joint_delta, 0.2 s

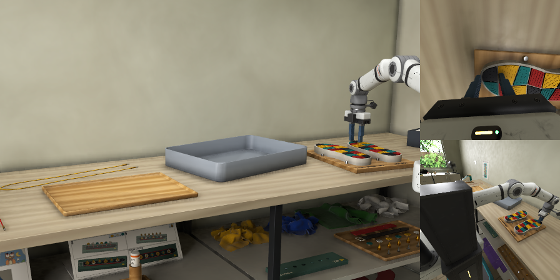R joints 109 69 43 0 68 68, -182 -706 62, 0 -1 -100, -5 100 -1, 41. Torso joints 507. Base. Camera 1501 1006 492, -48 -86 -19, -88 48 1

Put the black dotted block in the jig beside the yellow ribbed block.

R500499502500499497509 B500500500
